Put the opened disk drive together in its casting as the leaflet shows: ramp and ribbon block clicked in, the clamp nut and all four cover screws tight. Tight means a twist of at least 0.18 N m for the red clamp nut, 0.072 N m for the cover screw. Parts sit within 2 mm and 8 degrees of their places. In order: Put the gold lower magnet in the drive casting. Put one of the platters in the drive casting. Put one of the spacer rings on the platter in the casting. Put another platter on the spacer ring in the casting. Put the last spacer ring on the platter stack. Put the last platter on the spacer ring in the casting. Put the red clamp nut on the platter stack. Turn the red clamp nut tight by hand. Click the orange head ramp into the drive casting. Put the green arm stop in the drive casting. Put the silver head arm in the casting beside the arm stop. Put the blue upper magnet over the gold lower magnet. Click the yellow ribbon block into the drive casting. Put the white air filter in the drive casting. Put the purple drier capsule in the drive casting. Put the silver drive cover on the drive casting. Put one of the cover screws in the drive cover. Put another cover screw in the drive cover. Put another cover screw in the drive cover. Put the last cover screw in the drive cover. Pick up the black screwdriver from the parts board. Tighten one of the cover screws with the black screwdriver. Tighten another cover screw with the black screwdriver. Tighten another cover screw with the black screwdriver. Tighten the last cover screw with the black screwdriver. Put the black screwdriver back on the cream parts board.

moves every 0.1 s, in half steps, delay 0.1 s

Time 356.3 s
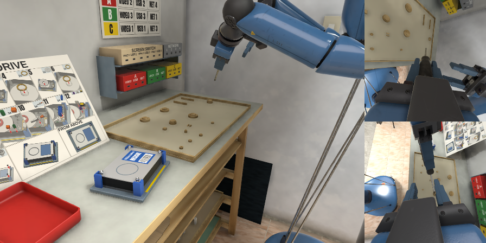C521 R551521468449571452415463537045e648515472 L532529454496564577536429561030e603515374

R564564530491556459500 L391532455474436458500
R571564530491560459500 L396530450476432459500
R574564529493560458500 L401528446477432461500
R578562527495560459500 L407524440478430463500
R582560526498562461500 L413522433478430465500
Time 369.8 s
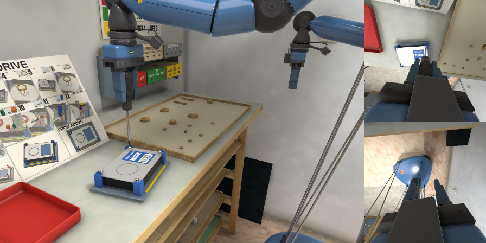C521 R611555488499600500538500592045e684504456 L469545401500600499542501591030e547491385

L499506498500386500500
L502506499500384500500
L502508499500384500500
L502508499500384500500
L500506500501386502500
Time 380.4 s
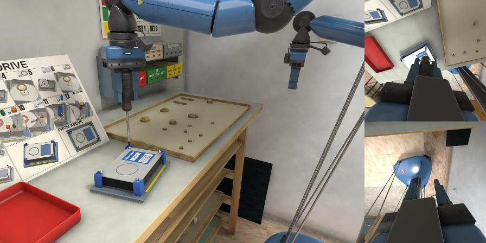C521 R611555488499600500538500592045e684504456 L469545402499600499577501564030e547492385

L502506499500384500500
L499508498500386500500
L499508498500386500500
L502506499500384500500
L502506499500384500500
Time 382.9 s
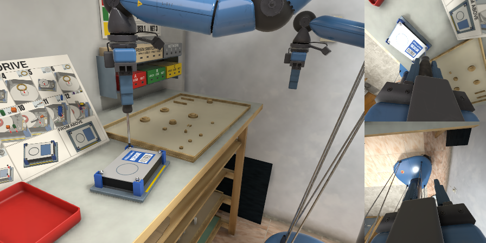C521 R611555488499600500538500592045e684504456 L469546401500600499484501599030e547491385

L498514501500616500500
L498514501500616500500
L500514500502618499500
L500514500503618501500
L501514502501616502500
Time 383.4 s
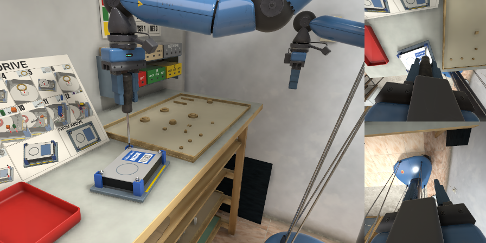C521 R611555488499600500538500592045e684504456 L469546401500600499580501560030e547491385

L501514502500616500500
L501514502500618500500
L500514500502618499500
L500514500502618499500
L501514502500618500500
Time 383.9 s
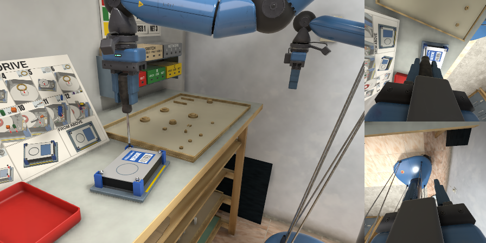C521 R611555488499600500538500592045e684504456 L469546401499600500590501456030e547492385

L501514502500616500500
L502514499502608499500
L502514499502570499500
hold
hold
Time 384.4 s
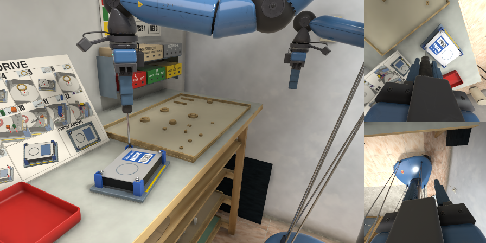C521 R611555488499600500538500592045e684504456 L469546401500600501527501404030e547492385

L500514500500502500500
hold
hold
L500508500
L500502500500492500500
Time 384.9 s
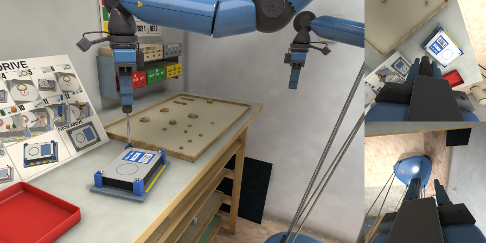C521 R611555488499600500539500592045e684504456 L469546401500600501526501404030e547492385

L500500500500452500500
L500502500500408500500
L503504501500390500500
L503504501500386500500
L500506500500384500500
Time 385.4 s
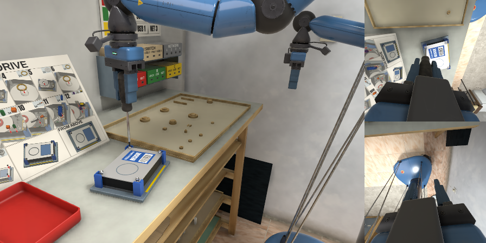C521 R611554488499600500539500592045e684504456 L469545402499600500581501442030e548492385

L499508498500384500500
L500508500500386500500
L500508500500386500500
L500506500500384500500
L500506500500384500500
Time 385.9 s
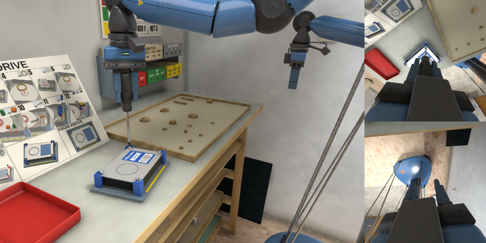C521 R611555488499600500538500592045e684504456 L469546401499600499589501546030e548492385

L500506500500386500500
L500506500500384500500
L501506497500384500500
L501508497500384500500
L500508500500386500500
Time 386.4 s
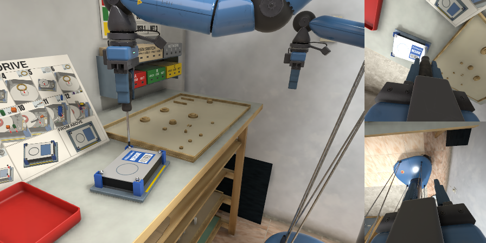C521 R611555488499600500538500592045e684504456 L469545401500600499500501600030e547491385

L500506500500386500500
L500506500500386500500
L502506499500384500500
L503506501501384502500
L503508501501384502500
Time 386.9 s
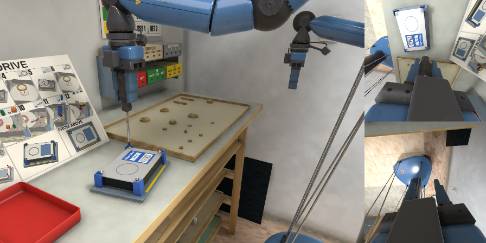C521 R611555488499600500538500592045e684504456 L469545401501600499411501546030e546491385

L500508500500386500500
L500508500500392500500
L500510500500434500500
L500514500500478500500
L500516500500496500500
